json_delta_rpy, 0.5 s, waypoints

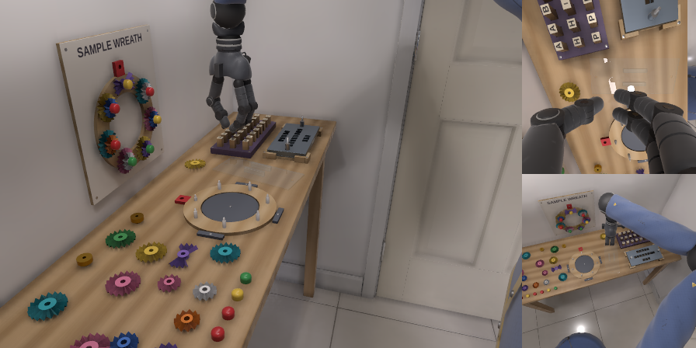R 834 -226 137, -1 2 -100, -100 -2 1, 13, tips 0 -19 176, 15 16 178, -15 16 178. Base. Camera 218 540 478, 51 -74 -45, -83 -56 0

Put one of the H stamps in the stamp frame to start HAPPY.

{"arm": {"position": {"x": 74.8, "y": -76.0, "z": -23.1}, "rotation": {"roll": -0.3, "pitch": -0.9, "yaw": 14.5}, "grip": 0.11, "thumb": {"thumb_x": 0.0, "thumb_y": -1.0, "thumb_z": 0.9}, "index": {"index_x": 0.0, "index_y": 1.9, "index_z": 0.6}, "middle": {"middle_x": 0.0, "middle_y": 1.9, "middle_z": 0.6}}, "base": {"forward": -0.1, "left": 0.2, "turn_left": 0.0}}
